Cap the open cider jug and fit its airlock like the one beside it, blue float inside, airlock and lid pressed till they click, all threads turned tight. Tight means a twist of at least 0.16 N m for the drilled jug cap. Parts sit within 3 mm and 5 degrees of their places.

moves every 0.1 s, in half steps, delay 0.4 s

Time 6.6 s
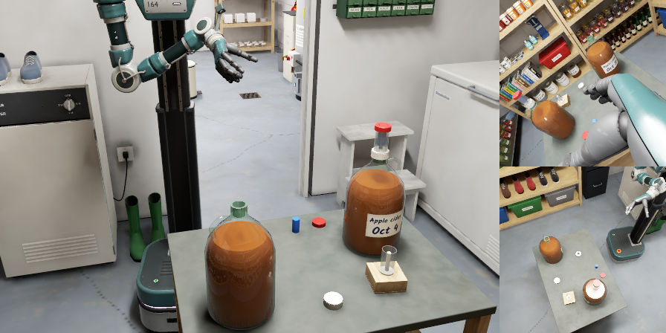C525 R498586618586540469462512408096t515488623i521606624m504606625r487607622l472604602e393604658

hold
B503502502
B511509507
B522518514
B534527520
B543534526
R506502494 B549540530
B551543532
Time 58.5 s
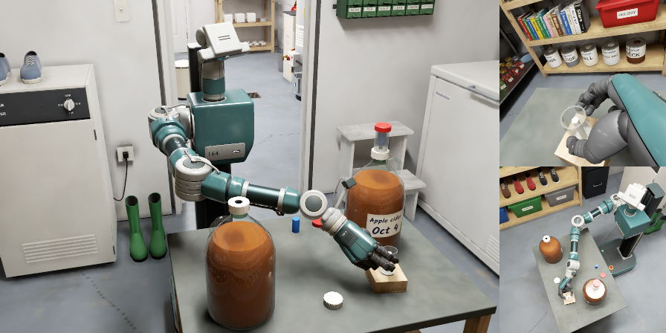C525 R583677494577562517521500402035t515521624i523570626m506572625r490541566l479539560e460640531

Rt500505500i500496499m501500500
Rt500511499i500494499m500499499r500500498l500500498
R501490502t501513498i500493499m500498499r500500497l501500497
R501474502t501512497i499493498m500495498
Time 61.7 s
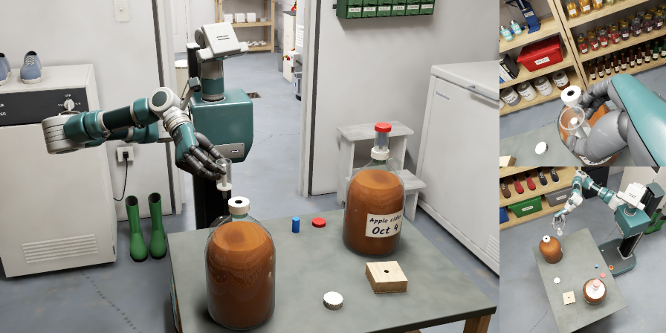C525 R481615494577561481477500403030t515522625i524567626m506566625r490542556l478542551e374614549

R512480481
R508492493
hold
hold
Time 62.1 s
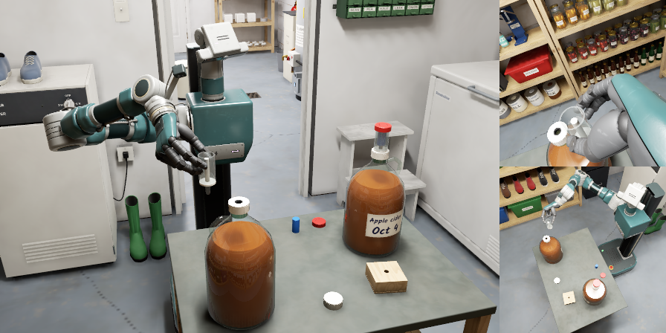C525 R474605480575562477470501405030t515522625i524567626m506566625r490542556l478542551e377611547

hold
hold
hold
R515500499
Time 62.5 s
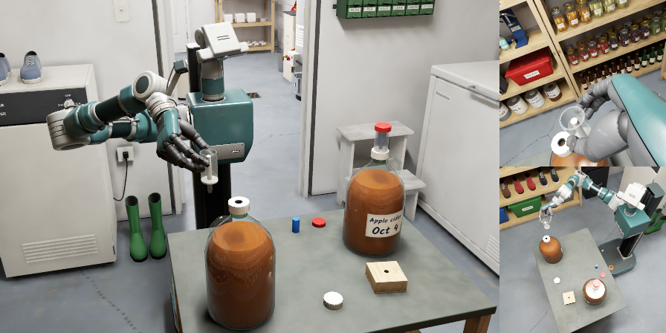C525 R476603477575561476470500405030t515522625i524567626m506566625r490542556l478542551e379610545

R528500497
R545500491
R553500488
R555502487
R550504491499502498500
R536506494
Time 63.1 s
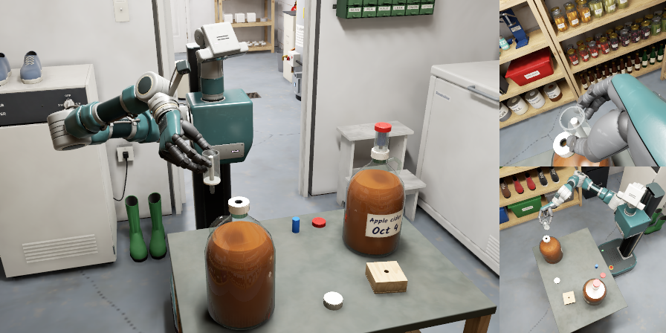C525 R478603476575561476470500405030t515522625i524567626m506566625r490542556l478542551e381610544

R522510497
R510512499
R504512501
R501516504
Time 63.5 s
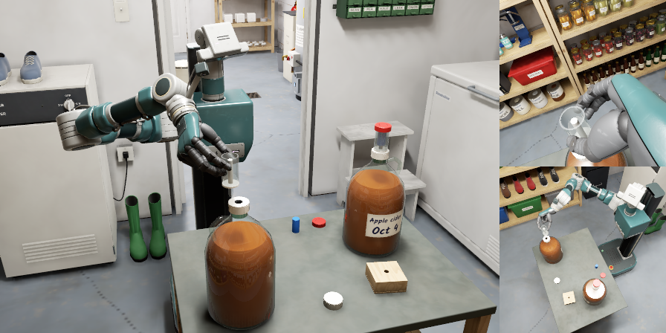C525 R488604473575561476470500405030t515522625i524567626m506566625r490542556l478542551e389608540

R501524504
R501530504
R503528503
R501518504
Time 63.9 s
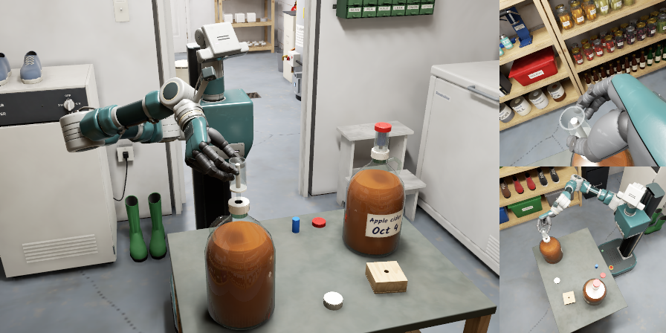C525 R491606472576561476469500405030t515522625i524567626m506566625r490542556l478542551e391609538

hold
R501498502
hold
hold
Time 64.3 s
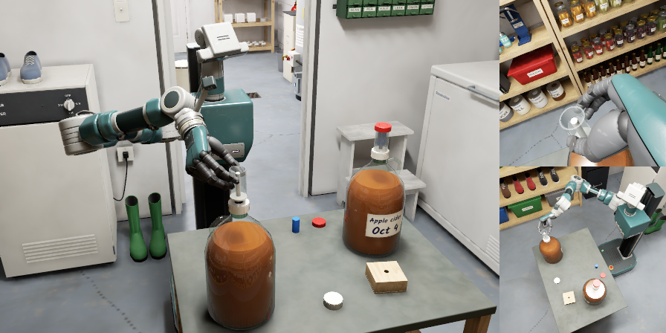C525 R491611473576561476469500405030t515522625i524567626m506566625r490542556l478542551e390612538

hold
R501504504t502522494i498487496m500492497l500500501
R503510501t504539484i497478492m500484493r500500501
R503516501t507554469i496469486m499475487e494504502
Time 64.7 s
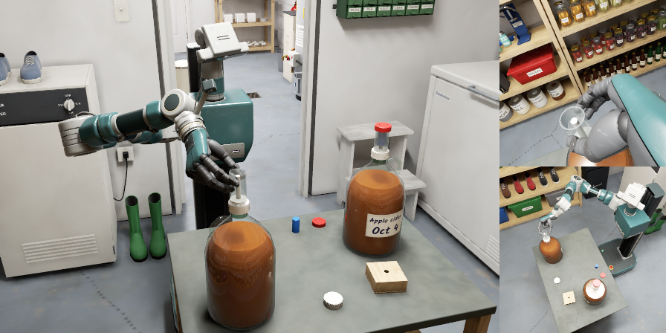C525 R491612472576561476469500405030t515522625i524567626m506566625r490542556l478542551e390612538

R503520501t508555468i496468486m499474487e494504502
R502528499i496467485m497473487r500501499
R504536499t507554468m497473486
R504544499i495465484m498472486l500500499
R505548496i496467485m497472485
